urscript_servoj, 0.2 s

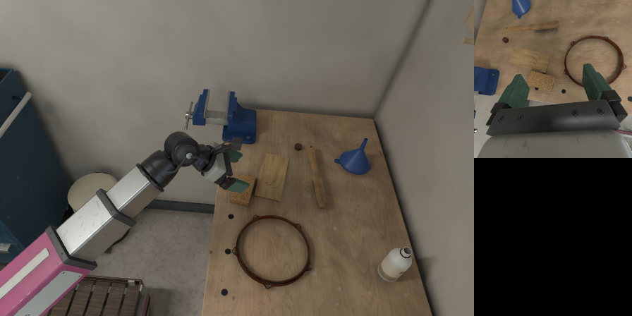R joints 46 113 113 77 -25 -67 -149, 439 -626 1097, 19 -77 -61, -97 -23 -2, 94. Camera -159 -616 1822, 67 0 -75, 6 -100 6
servoj([0.8066, 1.9775, 0.113, 0.077, -0.4439, -1.1633, -2.5928])
rq_move(0)

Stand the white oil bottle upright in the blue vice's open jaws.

servoj([0.8884, 1.9598, 0.127, 0.092, -0.4107, -1.1295, -2.6278])
